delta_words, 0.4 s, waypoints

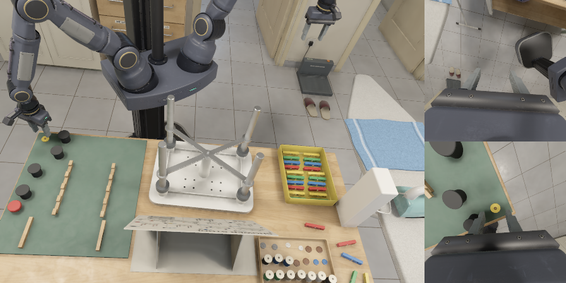R -546 994 751, 0 100 0, -93 0 36, 46. L 503 679 1108, 0 100 0, -99 0 -13, 65. Base. Camera 1061, 10 79 61, 99 -13 0

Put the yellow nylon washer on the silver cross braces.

R down 40 L right 0 B500500500
